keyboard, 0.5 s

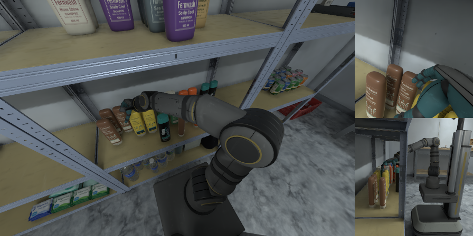R -248 406 378, -54 83 -15, -44 -12 89, 66, tips 13 0 104, 18 78 106, 3 79 105. Base. Camera 640, 0 75 66, 100 0 0

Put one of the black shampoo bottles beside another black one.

> d96 r5 w3 i13 e5 l28
